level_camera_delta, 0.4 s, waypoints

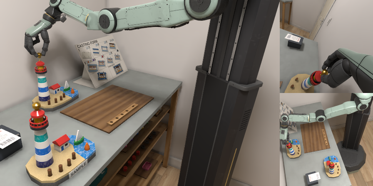R -484 344 1123, -1 100 0, -84 0 -54, 15, tips 20 37 148, 32 72 150, 8 72 149, -13 51 68. Base. Camera 634, 3 43 90, 100 -6 0

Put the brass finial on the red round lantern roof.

R498510498500500500485t502517494i497492497m499491496r500500500 B500500500
